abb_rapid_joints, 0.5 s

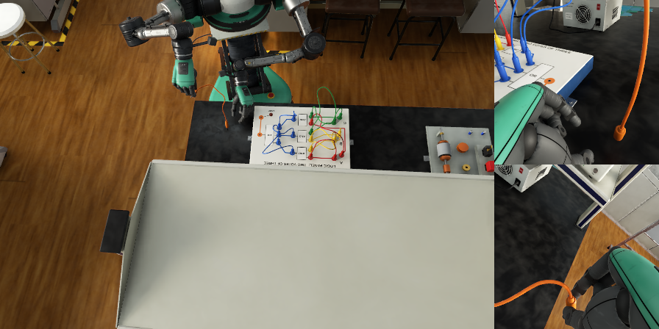R joints 129 48 -80 92 77 -99 54, 577 -232 333, -1 0 -100, 96 -26 -1, 1, tips 15 34 123, 16 55 125, 7 45 63, -10 43 56, -22 42 51. L joints 81 18 -87 109 11 -87 131, 538 -100 41, 40 -48 -78, -86 -49 -14, 19, tips 15 -24 124, 15 -71 125, 7 -43 74, -10 -40 66, -21 -39 59. Torso joints 163. Base. Camera 1359 -93 1396, -40 0 -92, 18 98 -8
T_ROB_R: MoveAbsJ [128.6,48.4,-80.0,92.0,76.6,-98.7,54.4], vmax, fine, tool0;
T_ROB_R: g_MoveTo 1.4;
T_ROB_R: Set_thumb [15.1,33.6,123.5];
T_ROB_R: Set_index [16.1,55.5,125.3];
T_ROB_R: Set_middle [6.6,44.6,62.7];
T_ROB_R: Set_ring [-10.2,43.3,55.6];
T_ROB_R: Set_little [-22.1,41.9,50.9];
T_ROB_L: MoveAbsJ [80.6,17.6,-87.1,109.4,11.5,-87.5,130.7], vmax, fine, tool0;
T_ROB_L: g_MoveTo 18.5;
T_ROB_L: Set_thumb [14.8,-23.9,123.9];
T_ROB_L: Set_index [15.2,-71.4,125.4];
T_ROB_L: Set_middle [6.5,-43.4,74.3];
T_ROB_L: Set_ring [-9.7,-40.2,65.8];
T_ROB_L: Set_little [-21.2,-39.3,59.4];
Set_torso [163.3];
Set_base [0.0,0.0,0.0];

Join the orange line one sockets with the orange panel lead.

T_ROB_R: MoveAbsJ [128.3,48.8,-80.0,92.6,76.5,-98.5,54.7], vmax, fine, tool0;
T_ROB_R: g_MoveTo 0.0;
T_ROB_R: Set_thumb [17.0,49.2,118.7];
T_ROB_R: Set_index [19.1,39.6,118.5];
T_ROB_R: Set_middle [6.6,44.7,62.7];
T_ROB_R: Set_ring [-10.3,43.5,55.3];
T_ROB_R: Set_little [-21.7,42.0,51.0];
T_ROB_L: MoveAbsJ [80.1,17.1,-87.8,109.1,9.4,-87.3,131.7], vmax, fine, tool0;
T_ROB_L: g_MoveTo 18.7;
T_ROB_L: Set_thumb [14.9,-23.6,123.9];
T_ROB_L: Set_index [15.2,-70.9,125.3];
T_ROB_L: Set_middle [6.4,-43.3,73.4];
T_ROB_L: Set_ring [-9.8,-40.7,65.2];
T_ROB_L: Set_little [-21.0,-39.2,59.4];
Set_base [0.0,-0.1,0.0];
